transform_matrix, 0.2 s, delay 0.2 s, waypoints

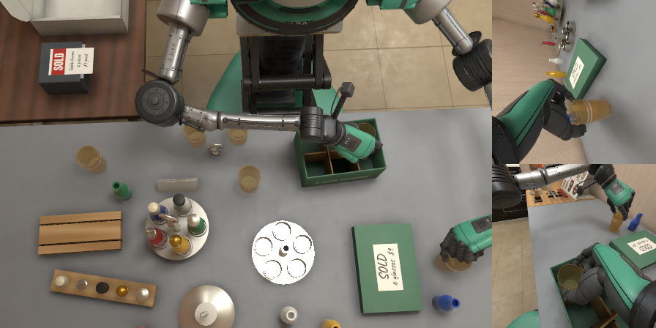R 373 163 92, -43 35 -83, 64 77 -1, 37, tips 14 11 124, 14 80 125, 6 45 63, -10 42 56, -22 42 51. L 680 350 86, 58 0 -81, -1 100 -1, 33, tips 15 -12 124, 15 -77 125, 6 -44 67, -10 -40 59, -21 -40 54. Base. Camera 758 -156 1182, -28 2 -96, 4 100 1
right matrix: -0.640 0.637 -0.430 0.373 0.534 0.771 0.346 0.163 0.552 -0.008 -0.834 0.092; gripper: 0.037; thumb: 0.014 0.011 0.124; index: 0.014 0.080 0.125; middle: 0.006 0.045 0.063; ring: -0.010 0.042 0.056; little: -0.022 0.042 0.051
left matrix: -0.813 -0.006 0.582 0.680 -0.009 1.000 -0.002 0.350 -0.582 -0.007 -0.813 0.086; gripper: 0.033; thumb: 0.015 -0.012 0.124; index: 0.015 -0.077 0.125; middle: 0.006 -0.044 0.067; ring: -0.010 -0.040 0.059; little: -0.021 -0.040 0.054
base: 0.000 0.000 0.000

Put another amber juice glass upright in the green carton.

right matrix: -0.644 0.637 -0.424 0.374 0.535 0.771 0.346 0.163 0.547 -0.004 -0.837 0.096; thumb: 0.014 0.010 0.124; index: 0.014 0.080 0.126; middle: 0.006 0.045 0.062; ring: -0.010 0.041 0.056
left matrix: -0.813 0.003 0.582 0.679 -0.002 1.000 -0.007 0.350 -0.582 -0.007 -0.813 0.095; gripper: 0.019; thumb: 0.016 -0.025 0.123; index: 0.016 -0.065 0.123; middle: 0.006 -0.044 0.064; ring: -0.011 -0.042 0.056; little: -0.021 -0.041 0.052
base: 0.001 0.000 0.000
